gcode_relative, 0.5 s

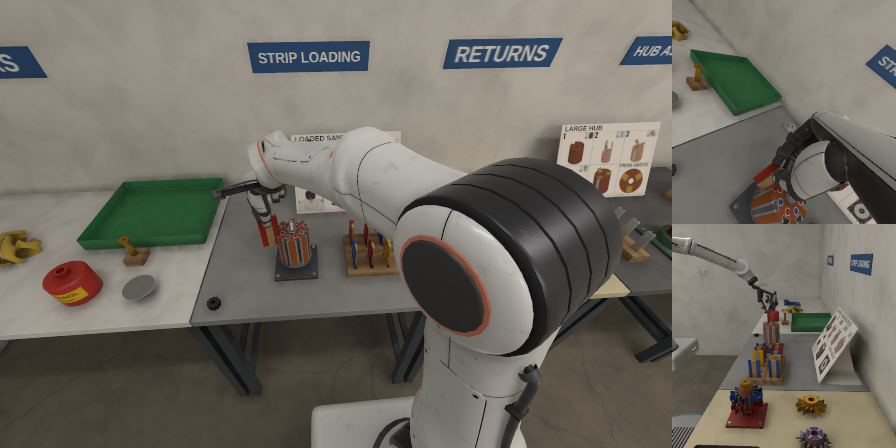R 602 294 233, 2 3 -100, 93 35 3, 2, tips 22 55 176, 34 78 178, 8 79 177, -15 61 79, -31 60 73. Base. Camera 23 150 756, 72 -6 -69, -9 -100 0

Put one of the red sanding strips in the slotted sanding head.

G91 G1 X0.1 Y-0.2 Z-60.6 A0.0 B0.1 C0.5 S0.0
M100 (index) 0.3 -1.0 -0.9
